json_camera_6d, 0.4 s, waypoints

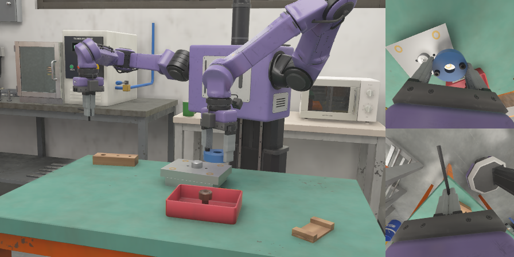R -364 -57 1395, -2 98 18, 78 -10 62, 5. L 67 69 1075, -2 98 18, 63 15 -76, 74. Base. Camera 360, 2 -98 -18
{"right": {"position": [-0.364, -0.057, 1.395], "rotation": [-0.629, -0.156, 0.762, 0.777, -0.095, 0.622], "gripper": 0.005}, "left": {"position": [0.067, 0.069, 1.075], "rotation": [0.776, -0.098, 0.623, 0.630, 0.148, -0.762], "gripper": 0.074}, "base": [0.000, 0.000, 0.000]}

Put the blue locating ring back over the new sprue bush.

{"right": {"position": [-0.364, -0.056, 1.395], "rotation": [-0.633, -0.152, 0.759, 0.774, -0.095, 0.626], "gripper": 0.000}, "left": {"position": [0.013, 0.069, 1.121], "rotation": [0.782, -0.094, 0.617, 0.623, 0.154, -0.767], "gripper": 0.064}, "base": [0.000, 0.000, 0.000]}
